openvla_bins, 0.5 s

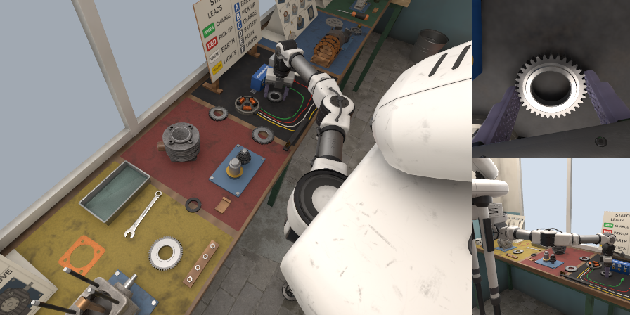R 171 -272 1173, -7 57 82, 99 16 -3, 70. Base. Camera 808, 5 -58 -81

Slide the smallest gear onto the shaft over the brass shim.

117 140 51 128 135 136 139 128 128 128
